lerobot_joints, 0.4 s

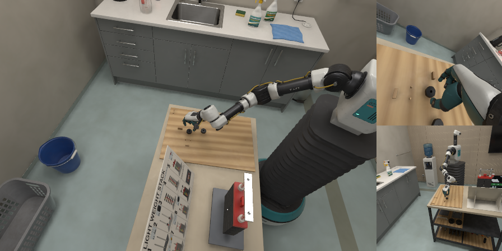R joints 6 50 64 13 -69 82, 333 -713 70, 0 0 -100, -2 -100 0, 32, tips 15 15 124, 15 79 125, 6 44 74, -10 40 66, -21 39 60. Torso joints 410. Base. Camera 971 -377 1048, -53 -29 -80, -56 83 7
{"j1.pos": 5.7, "j2.pos": 49.6, "j3.pos": 63.9, "j4.pos": 13.1, "j5.pos": -69.2, "j6.pos": 81.8, "grip.pos": 33, "thumb_x.pos": 15.0, "thumb_y.pos": 14.6, "thumb_z.pos": 124.3, "index_x.pos": 15.2, "index_y.pos": 79.0, "index_z.pos": 125.3, "middle_x.pos": 6.0, "middle_y.pos": 43.9, "middle_z.pos": 74.2, "ring_x.pos": -9.8, "ring_y.pos": 40.4, "ring_z.pos": 66.1, "little_x.pos": -21.4, "little_y.pos": 39.1, "little_z.pos": 60.0, "t1.pos": 409.7, "forward.pos": 0.0, "left.pos": 0.0, "turn_left.pos": 0.0}

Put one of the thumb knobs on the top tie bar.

{"j1.pos": 8.5, "j2.pos": 46.0, "j3.pos": 56.9, "j4.pos": 9.6, "j5.pos": -63.6, "j6.pos": 79.6, "grip.pos": 33, "thumb_x.pos": 15.2, "thumb_y.pos": 14.5, "thumb_z.pos": 124.3, "index_x.pos": 15.2, "index_y.pos": 78.9, "index_z.pos": 125.3, "middle_x.pos": 6.0, "middle_y.pos": 43.9, "middle_z.pos": 74.3, "ring_x.pos": -9.8, "ring_y.pos": 40.4, "ring_z.pos": 66.2, "little_x.pos": -21.2, "little_y.pos": 39.1, "little_z.pos": 60.1, "t1.pos": 409.7, "forward.pos": 0.1, "left.pos": 0.1, "turn_left.pos": 0.0}
